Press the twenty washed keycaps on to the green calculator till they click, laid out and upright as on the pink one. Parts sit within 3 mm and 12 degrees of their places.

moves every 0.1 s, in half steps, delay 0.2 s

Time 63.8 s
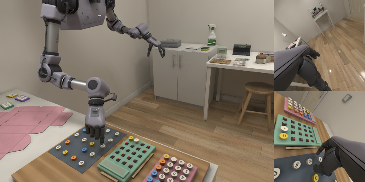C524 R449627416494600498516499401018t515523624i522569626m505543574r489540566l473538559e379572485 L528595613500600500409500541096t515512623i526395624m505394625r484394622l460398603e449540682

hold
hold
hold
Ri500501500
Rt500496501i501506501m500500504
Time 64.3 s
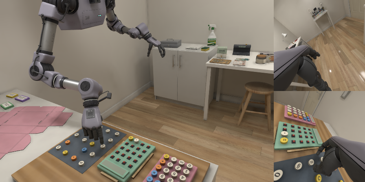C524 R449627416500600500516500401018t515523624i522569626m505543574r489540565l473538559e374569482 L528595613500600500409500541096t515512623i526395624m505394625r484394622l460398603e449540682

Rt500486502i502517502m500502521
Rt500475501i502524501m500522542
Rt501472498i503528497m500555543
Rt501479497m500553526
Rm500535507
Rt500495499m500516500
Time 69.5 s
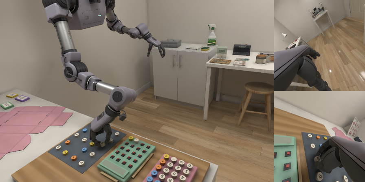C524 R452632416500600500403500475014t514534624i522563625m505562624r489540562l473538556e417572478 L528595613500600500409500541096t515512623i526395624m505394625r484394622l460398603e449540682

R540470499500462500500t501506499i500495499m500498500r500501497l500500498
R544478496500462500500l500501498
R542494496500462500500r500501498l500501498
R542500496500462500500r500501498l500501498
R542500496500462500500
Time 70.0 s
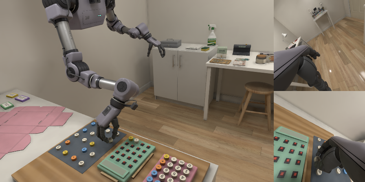C524 R463627415500600500421500439015t515533624i522563625m505562625r488542558l473539553e420573482 L528595613500600500409500541096t515512623i526395624m505394625r484394622l460398603e449540682

R542498496500462498500
R542498496498460498500r500501500l500501499
R542496494498460500500
R542496496500462500500t501508498i500494499
R544496496500462498500r500500499
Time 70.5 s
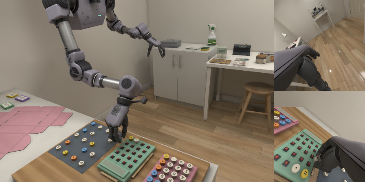C524 R473626414499600500445499417015t515533624i522563625m505562625r488543557l472540551e422573485 L528595613500600500409500541096t515512623i526395624m505394625r484394622l460398603e449540682

R542496496500462498500
R542498496500462500500
R542500496500462500500
R542502496500462500500
R540504497500462498500t502509497m500497498
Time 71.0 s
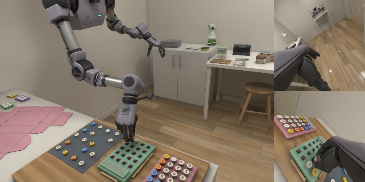C524 R485626413499600500478500403014t515533624i522563626m505562625r488543556l472540551e425573486 L528595613500600500409500541096t515512623i526395624m505394625r484394622l460398603e449540682

R536506497500462498500i499493498
R528508496500464500500t502510497
R514510498500478500500m500497499
R504512499
R500510500
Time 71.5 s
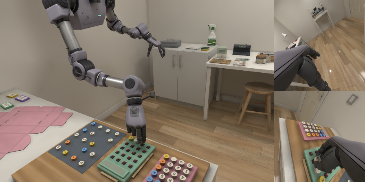C524 R493628412499600500509500400014t515533624i522563626m505561624r488543556l472540551e425572485 L528595613500600500409500541096t515512623i526395624m505394625r484394622l460398603e449540682

R500506500
R500504500
hold
hold
hold
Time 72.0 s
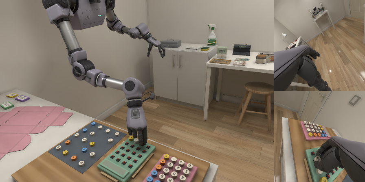C524 R493629412500600500509500400014t515533624i522563626m505561624r488543556l472540551e425572486 L528595613500600500409500541096t515512623i526395624m505394625r484394622l460398603e449540682

R498502500500514498500
R496504501500524498500
R498508500500518500500
R500512500
R500508502500502500500
hold
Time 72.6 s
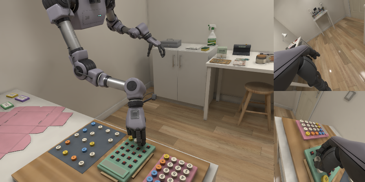C524 R493631412500600500497500400014t515533624i522563626m505561624r488543556l472540551e428572486 L528595613500600500409500541096t515512623i526395624m505394625r484394622l460398603e449540682

hold
hold
R498502500t502517494i499488496m500494498r500500501
R498506500t504527488i499483493m500489495
R496510503t504529488i499482493m500488495
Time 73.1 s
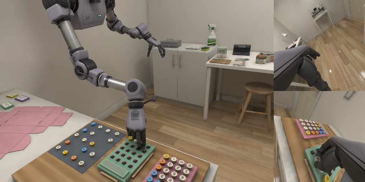C524 R493631412501600500497500400014t515533624i522563626m505561624r488543556l472540551e428572486 L528595613500600500409500541096t515512623i526395624m505394625r484394622l460398603e449540682

R497514505t504529487i498482493m500488495
R495520507r500500499
R493526509
R491526509t505529487
Rt505530487i499484494m500488495
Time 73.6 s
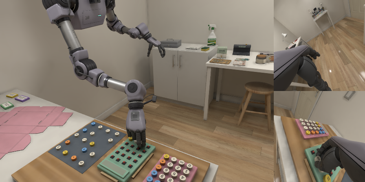C524 R493632412501600499497499400012t514534624i522562625m505560624r488543556l472540551e428572486 L529595613500600500409500541096t515512623i526395624m505394625r484394622l460398603e449540682

hold
hold
R495514505t502516495i499491498m500494498
R496508503t500499500i500499500m500499500
R498504500i500501500m500501500
R500496500
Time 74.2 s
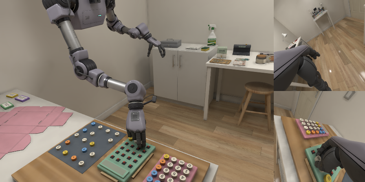C524 R493633412501600499497499400012t514534624i522563625m505560624r488543556l472540551e428572486 L529595613500600500409500541096t515512623i526395624m505394625r484394622l460398603e449540682

R500478500t500500499i500501500m500501500
R498462502500502500500m500501500
R486466512500512500500t500495500i500504500m500505500r500500501
R467482527502522500500t500493501r500498505l500499504
R451496541502526500500t501494501i500503500m500504501r500497506l501498505
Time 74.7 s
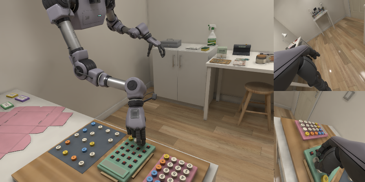C524 R492627413501600499495499400016t514532623i522565626m505562624r488543556l472540551e427572487 L528595613500600500409500541096t515512623i526395624m505394625r484394622l460398603e449540682

R442502548500526502500m500502501r500498507l501498506
R437506553500528502500r500499505l500499504
R439508553500528500500m500501500r500500504l500500503
R437506553500528500500
R437508553500528502500
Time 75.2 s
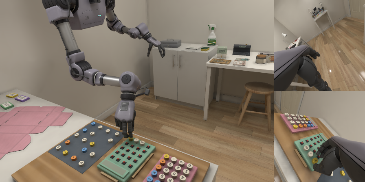C524 R477627426501600500468500405028t515525624i522569626m505568625r489540565l473538559e416577496 L528595613500600500409500541096t515512623i526395624m505394625r484394622l460398603e449540682

R449522543500528502500
R460538534500526500500
R478540519502516500500
R491532507
R500518500
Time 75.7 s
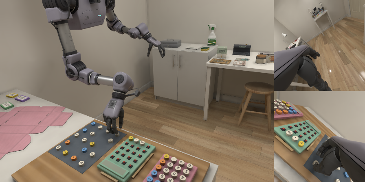C524 R465632437501600499448500414028t515525624i522569626m505568625r489540566l473538559e409578504 L528595613500600500409500541096t515512623i526395624m505394625r484394622l460398603e449540682

R502510498
hold
hold
R500500500
hold
